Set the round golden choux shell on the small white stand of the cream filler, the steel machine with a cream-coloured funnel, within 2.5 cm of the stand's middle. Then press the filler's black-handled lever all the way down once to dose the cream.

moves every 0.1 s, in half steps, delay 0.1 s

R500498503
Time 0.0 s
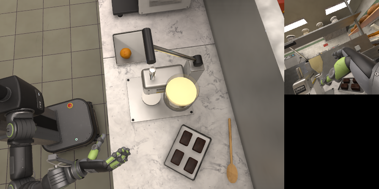C573 R470672258553516583580460456083t516498613i525600610m507602614r489602610l471598591e367726214

R500502510499500502500t500503500i500499500m500499500r500498501l500499501
R498506519496500502500t500507501i500497501m500498500
R496512540491498505500t500502500i500499500m500499500
R497520564487498510500t500505501i500498501m500498500
R497528584483498512500t500499500i500501500m500499500
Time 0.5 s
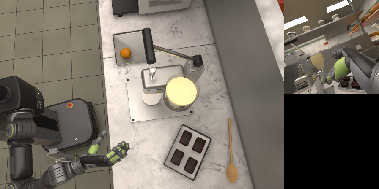C573 R470674264552521583582461458081t516502614i525598610m507601614r489600611l471597591e368725214

R495532596482498513500t500498499
R494534600480496515500t500497499
R494534600478496515500
R495536603478496515500
R496536602479498514500i500499500
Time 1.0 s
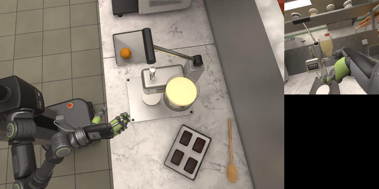C573 R468684289546542578588465467083t516501613i525599610m507600614r489600611l471597591e377719216

R495536603479498514500
R494534600480496515500
R494534600480496515500
R494534600479498514500
R495536603478498515500e569462568
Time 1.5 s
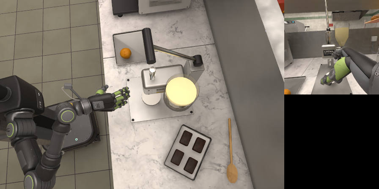C573 R467695317536563569593473476082t516501613i525598610m507600614r489600611l471596591e393709225

R495534603479496514500
R495536603479496514500
R493534602479496514500
R494534600480496515500
R493540602480498515500
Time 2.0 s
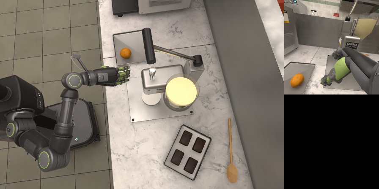C573 R466705344524580555597482483082t516501613i525598610m507600614r489600611l471596591e409698246

R495546596483498512500
R498554593484498510500e522502594
R502560581488498508500
R505562565492498504500
R504552544496498502500
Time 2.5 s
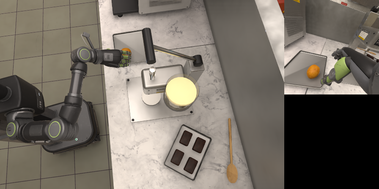C573 R465720368514589543599491487082t516501613i525598610m507600614r489600611l471596591e416695273

R501536524
R501520511
hold
hold
hold
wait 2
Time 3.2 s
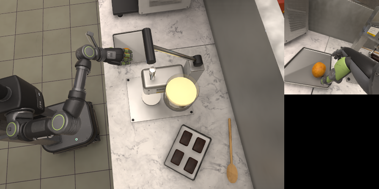C573 R466727372513590542599491488082t516501613i525598610m507600614r489600611l471596591e417698279

R497496500
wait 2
R497500500
R498506506
R501516511
R504532521
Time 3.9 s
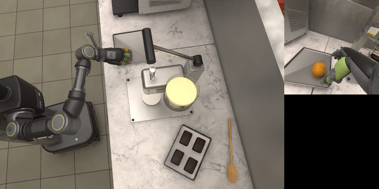C573 R466728373513590542599491488082t516501613i525598610m507600614r489600611l471596591e417698279

R505544529
R505546532
R506542528t500504500m500497500r500498501l500499500
R504536521t500506500i500495502m500495500r500495501l501495502
R502530517i500492502m500495500l501494503
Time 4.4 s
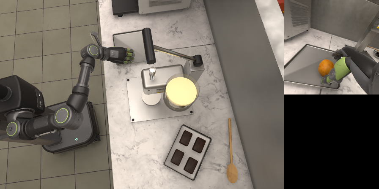C573 R468738380513590542599491488081t516501613i525598610m507599614r489599611l471596592e418702286

R501522511t500505500i500493502m500495500r500496500
R501516508t500504500i500498500m500495500r500497499
R499508504i500499500r500497499
R499502502t500503500i500502500m500499500r500498500
Rt500506500i500500501
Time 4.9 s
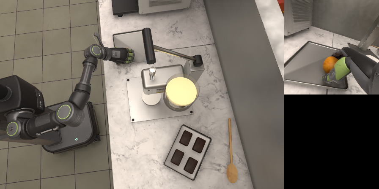C573 R469745383513590542599491488066t516509613i525591612m506591614r489592611l472590595e418705289

Rt500503500i500501500m500497500r500497500l500498501
Rt500505500i500497501m500495500r500495500l500496501
Rt500504500i500495501m500495500l500496501
Rt500504500i500495501m500495500r500495500l500498501
Rt500499500i500496501m500499500r500495500l500501500
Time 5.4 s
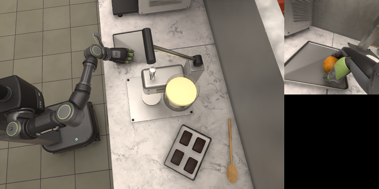C573 R469745383513590542599491488058t516514613i525589613m506588614r489587611l472586596e418705289

Ri500495501r500495500
Rr500495500l500497501
Ri500501500r500498500l500496501
Rt500507500i500501500m500499500l500495501
Rt501509500i500499500m500498500l500497501
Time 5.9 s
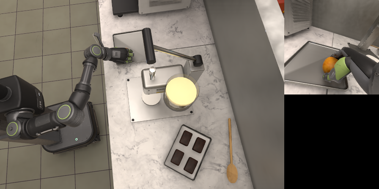C573 R469745383513590542599491488057t516512613i525584614m506587614r489580611l472584597e418705289

Ri500497500
Rt500506499i500496500m500497500r500498500
Rl500499500
hold
hold
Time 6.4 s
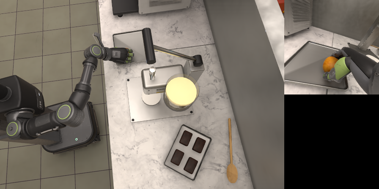C573 R469745383513590542599491488054t516514613i525584613m506586614r489581611l472581598e418705289

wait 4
R497496500
hold
hold
R499496502
R499494502
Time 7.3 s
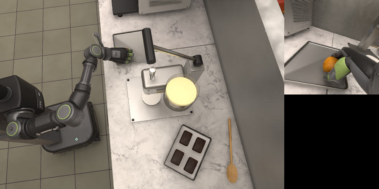C573 R469744383513590542599491488055t516514613i525584613m506586614r489581611l472581597e418705289

R497494500
R498494499
R498492499
R498488499
R498482496
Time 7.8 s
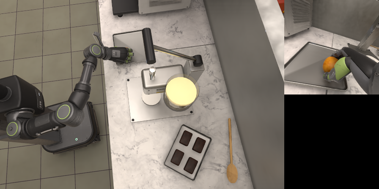C573 R469743383513590542599491488055t516514613i525584613m506586614r489581611l472581597e418704289

R501472493
R500464490
R500468490
R499478494
hold
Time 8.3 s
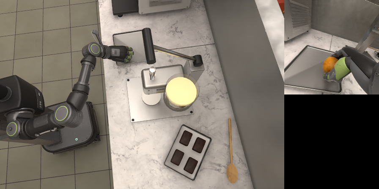C573 R469736381513590542599491488055t516514613i525584613m506586614r489581611l472581597e418701287

hold
R498498499
hold
R498498499
R502498488500502500500
